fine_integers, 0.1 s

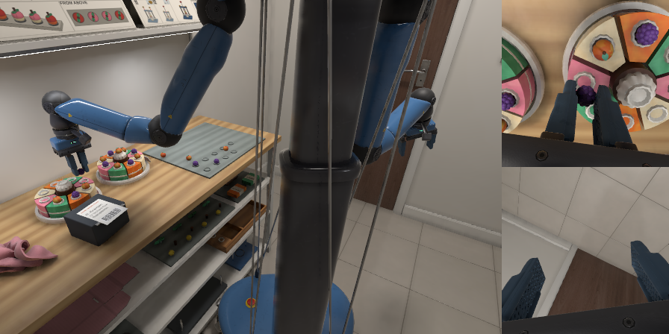R 281 -494 95, 21 -29 -93, 3 96 -29, 94. L 152 705 106, 0 0 -100, -73 68 0, 21. Base. Camera -699 181 603, 86 -4 -51, -4 -100 0
28090,-49426,9461,-41,28910,-4344,9400,15164,70470,10636,-12511,28793,9,2139,0,0,0

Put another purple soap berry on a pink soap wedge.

28082,-49439,9448,-41,28913,-4343,9400,15251,70550,10355,-12514,28787,62,1702,11,-5,-1
